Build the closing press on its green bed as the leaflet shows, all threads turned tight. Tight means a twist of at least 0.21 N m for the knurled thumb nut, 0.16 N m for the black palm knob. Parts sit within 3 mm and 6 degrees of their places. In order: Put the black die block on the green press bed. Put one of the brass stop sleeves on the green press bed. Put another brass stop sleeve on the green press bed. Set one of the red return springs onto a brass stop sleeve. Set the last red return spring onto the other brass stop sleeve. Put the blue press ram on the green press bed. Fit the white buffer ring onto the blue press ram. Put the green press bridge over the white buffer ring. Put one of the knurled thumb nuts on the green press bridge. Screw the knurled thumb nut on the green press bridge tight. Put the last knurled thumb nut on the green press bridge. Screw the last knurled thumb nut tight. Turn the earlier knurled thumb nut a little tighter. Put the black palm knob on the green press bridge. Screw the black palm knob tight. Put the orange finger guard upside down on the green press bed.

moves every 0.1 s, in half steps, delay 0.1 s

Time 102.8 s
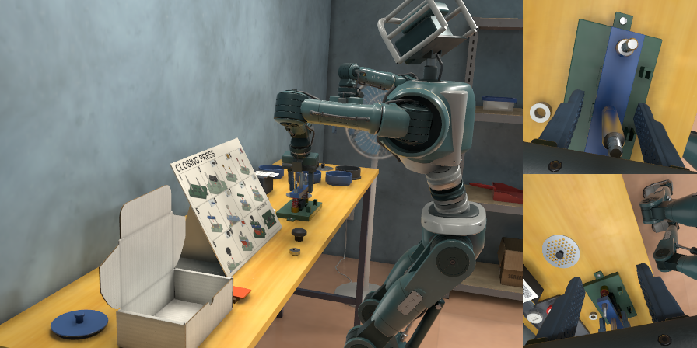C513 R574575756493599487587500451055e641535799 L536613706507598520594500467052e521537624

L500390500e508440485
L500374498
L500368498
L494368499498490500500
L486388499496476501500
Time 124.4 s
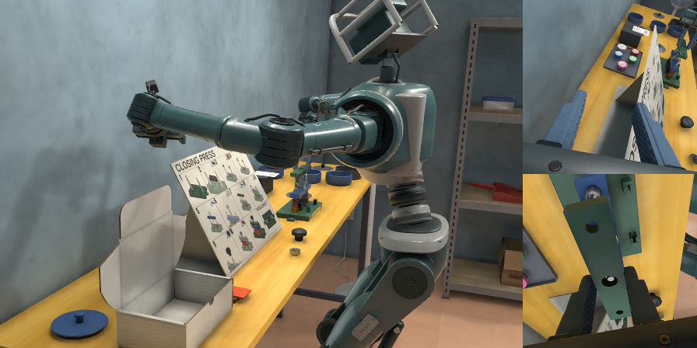C513 R534599706487594467594501466030e605542763 L447557596512542590599500486048e509544518

R504498501
R505502503500498500500
R503512503
R500522500
R500528500
R500532500
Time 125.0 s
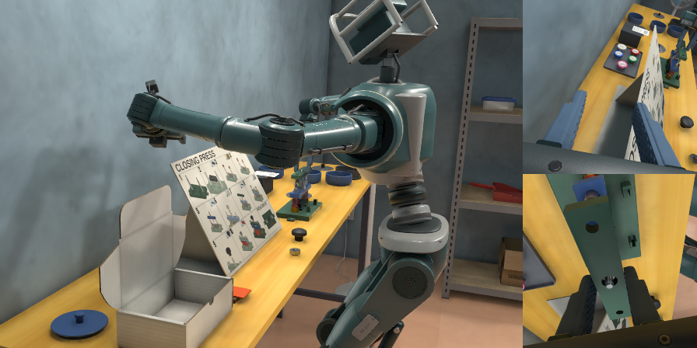C513 R535602706488594467594501467030e605543763 L447557596512542590599500486048e509544518

R500534500
R500536500
R500524500
hold
hold
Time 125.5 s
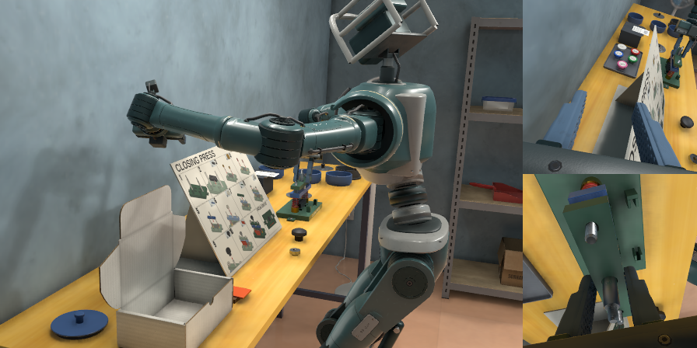C513 R535609706488594467594501466030e604544763 L447557596512542590599500486048e509544518

hold
R500506500
R500508500
R500510500
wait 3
Le502488500
Le502480500
Le502474500
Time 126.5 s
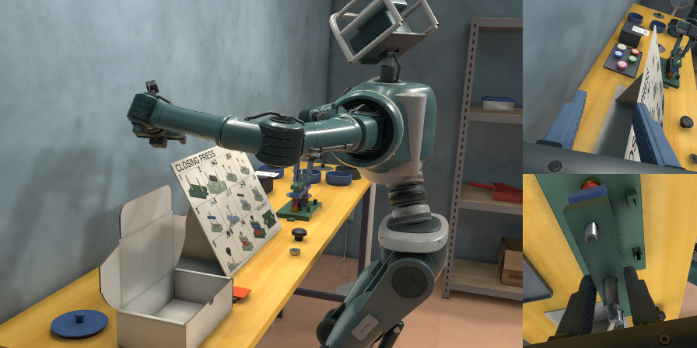C513 R535609706488594467594501466030e604544763 L447557596512542590599500486048e509543518

hold
Le500480502
Le504474501
Re499494498
Le500486502
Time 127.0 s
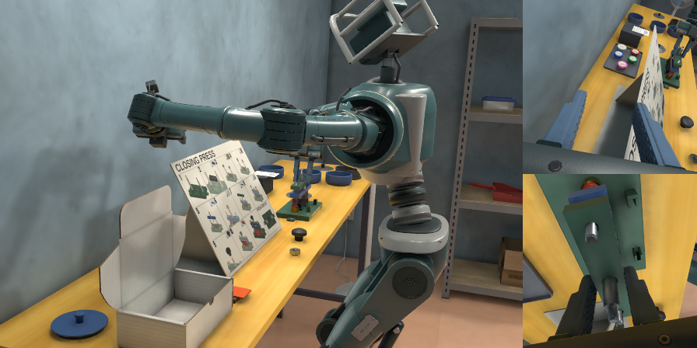C513 R535609706488594467594501466030e604544763 L447557596512542590599500487048e510537518

hold
hold
hold
R500506500500500500530 L486518499498504501500
R500502500 L472540495494508501500
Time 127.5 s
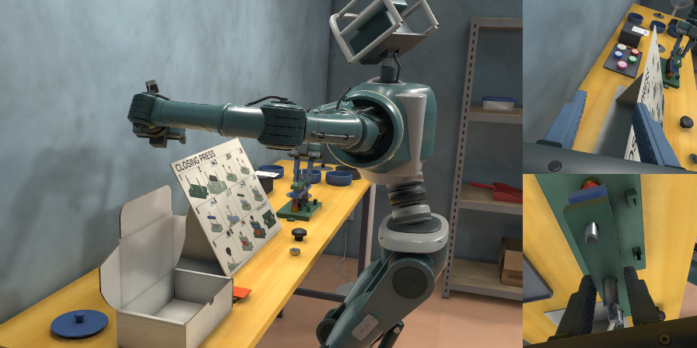C513 R535609706488594467594501466030e604543763 L447557596512542590599500486048e510535518

L461560492492512500500
R500494498 L455570489491514502500
R500476500 L455580491489512503500e447508559
R499454504 L460584494487510503500
R498426518502502499500 L470586497485504504500
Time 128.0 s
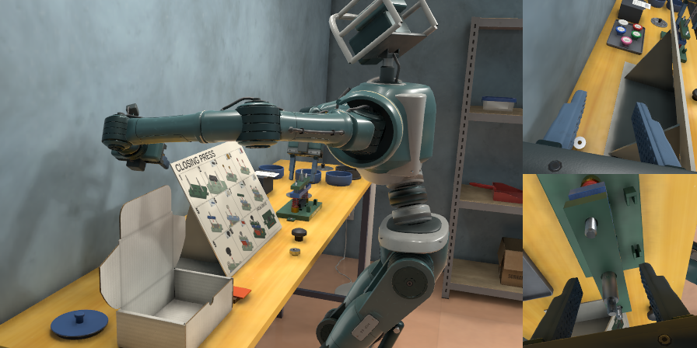C513 R535606706488594467594501466060e604543763 L437575593521550584597500476048e499537529

R493412535507506498500 L479590503483500504500
R484424572512512495500 L487588509483494504500
R476444605516516492500 L494590517483490504500
R476458618519516490500 L499588522483486504500e502510499
R477464610519516490500 L502586527483484504500e502502500
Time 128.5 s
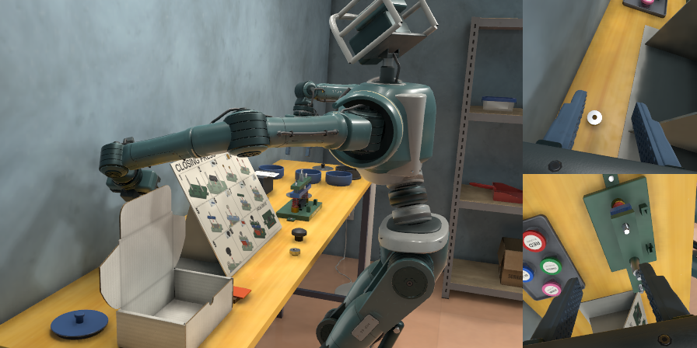C513 R531588723489597477591500458060e607541763 L433598596517562576598500479048e493542536

R481474586516512492500 L505586532483482504500
R488482559512508495500 L505584532485482503500
R492492531 L504572528487486501500
R497498512502502499500 L502550519491490502500
L501526513
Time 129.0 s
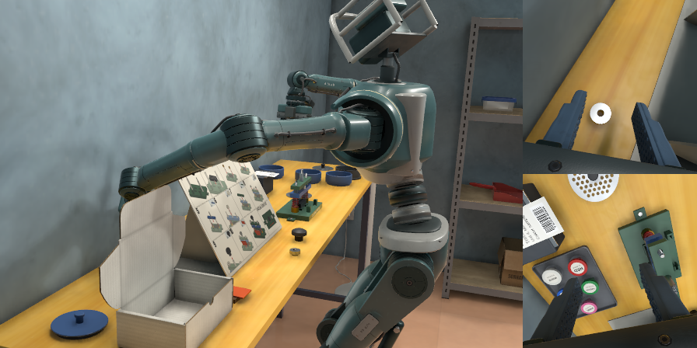C513 R528582740493599487587500451060e604538763 L434619604505573569600500493048e492545538

L501510504498498501500
hold
hold
L496514499
L494528499500500498500
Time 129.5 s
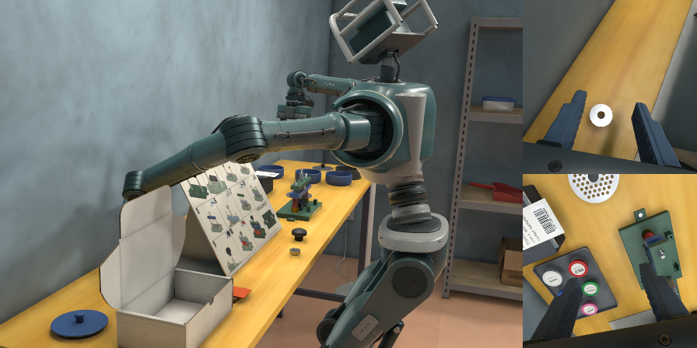C513 R528583740493599487587500451060e604538763 L434621604504573568600501494048e492546538

L496538499
L496540499
L498536500
L498530500
L498518500
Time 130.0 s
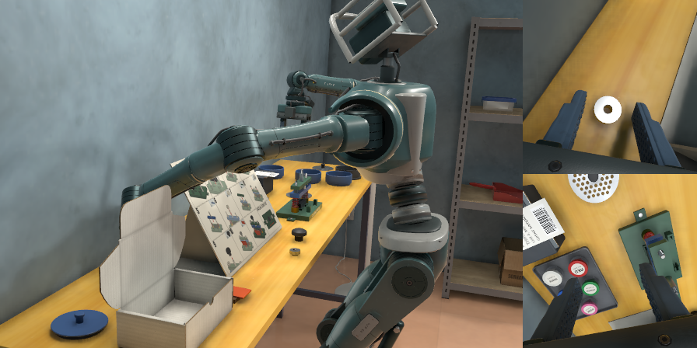C513 R528583740493599487587500451060e604538763 L433631604505573568600500494048e490552542

hold
hold
hold
L500500500500500500460
L500500500500500500460
L500500500500500500460
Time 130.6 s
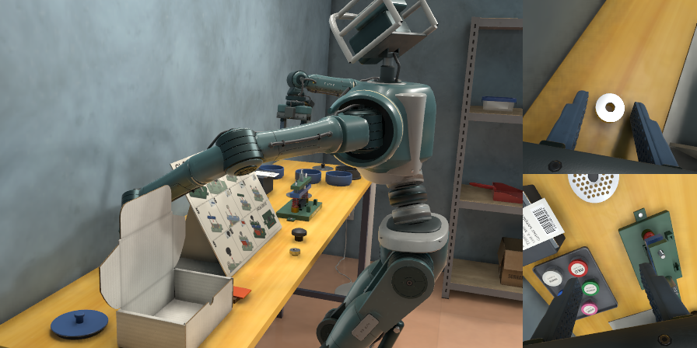C513 R528583740493599487587500451060e604538763 L433632604504573568600500494035e490553543

L500500500500500500465
hold
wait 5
L500488498
L500470498
L504450493500504502500e501462488
